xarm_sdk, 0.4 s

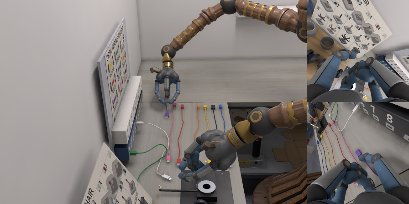R 759 -148 61, -5 73 -68, 4 -68 -73, 0, tips 0 23 140, 17 0 179, 0 -24 103, -18 0 179. L 598 602 242, 77 7 -63, 63 5 78, 0, tips 0 -23 141, 20 0 178, 0 25 104, -20 0 178. Base. Camera 508 1443 962, 17 -85 -49, -98 -17 -6
right.set_servo_cartesian([758.9, -148.5, 61.3, -132.9, 0.0, 3.6])
right.set_gripper_position(0)
right.move_thumb(0.0, 22.8, 140.4)
right.move_index(17.0, -0.3, 178.7)
right.move_middle(0.0, -24.2, 103.3)
right.move_ring(-17.6, 0.5, 178.5)
left.set_servo_cartesian([598.1, 601.9, 241.5, 129.0, -0.1, 94.7])
left.set_gripper_position(0)
left.move_thumb(0.0, -22.6, 141.1)
left.move_index(20.3, 0.0, 178.4)
left.move_middle(0.0, 24.7, 103.5)
left.move_ring(-19.8, -0.2, 178.4)
base.move(0.0, 0.0, 0.0)

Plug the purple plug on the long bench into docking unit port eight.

right.set_servo_cartesian([758.7, -147.6, 52.4, -133.0, -0.1, 3.4])
right.move_thumb(0.0, 34.6, 120.7)
right.move_index(17.0, -0.3, 178.6)
right.move_middle(0.0, -25.6, 112.5)
right.move_ring(-17.9, 1.1, 178.2)
left.set_servo_cartesian([597.5, 602.0, 241.8, 129.0, -0.1, 94.7])
left.move_thumb(0.0, -33.9, 121.7)
left.move_index(20.2, 0.1, 178.4)
left.move_middle(0.0, 25.6, 113.0)
left.move_ring(-19.4, -0.2, 177.8)
